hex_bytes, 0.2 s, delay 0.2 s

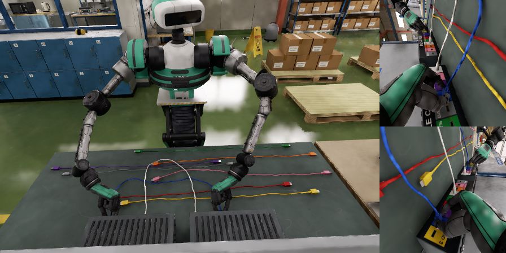R -336 748 442, 3 71 -70, 98 11 16, 3, tips 20 35 123, 17 60 125, 6 46 63, -10 44 56, -22 42 51. L 100 750 463, 0 68 -73, 100 5 4, 3, tips 16 -35 123, 16 -62 125, 7 -45 62, -10 -43 56, -22 -42 51. Base. Camera 795, -2 59 81, 100 3 0

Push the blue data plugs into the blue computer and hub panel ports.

800800800800800800FFF8008008008008008008008008008008008008008008007FB803804800800800FFF8057AE7D081384D7D4800800800800800800800800800800800800
